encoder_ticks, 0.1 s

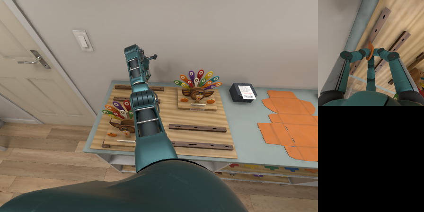R joints -33 64 44 -18 -65 -163, 661 326 133, 12 -6 -99, -96 -28 -10, 7, tips 0 -13 152, 9 5 153, -10 6 153. Torso joints 648. Base. Head 20 54. Camera 99 25 684, 56 20 -80, 34 -94 0
1669,2771,2545,1846,1312,192,7,0,-13,152,9,5,153,-10,6,153,648,0,0,2048,2275,2658

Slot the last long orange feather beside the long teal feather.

1668,2774,2549,1847,1304,189,3,0,-14,152,10,5,153,-5,3,153,648,0,0,2048,2275,2658
